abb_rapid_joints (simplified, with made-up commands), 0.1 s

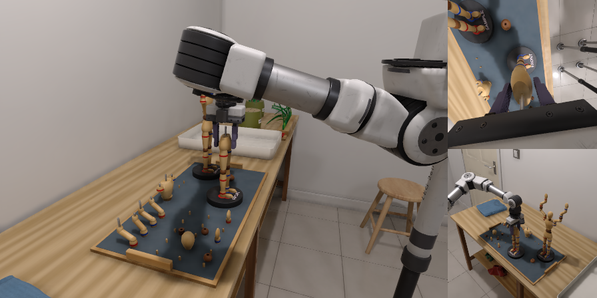R joints -22 106 93 106 75 84 7, 655 -248 210, 0 2 -100, -100 -2 0, 46. Torso joints 669. Base. Camera 395 523 486, 30 -89 -34, -94 -33 1
MoveAbsJ [-22.2,106.5,93.0,105.8,74.8,83.9,6.8], v10, fine, tool0;
g_MoveTo 46.0;
Set_torso [669.0];
Set_base [0.0,0.0,0.0];

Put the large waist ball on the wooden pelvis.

MoveAbsJ [-22.3,106.9,92.5,105.6,74.3,84.3,6.9], v20, fine, tool0;
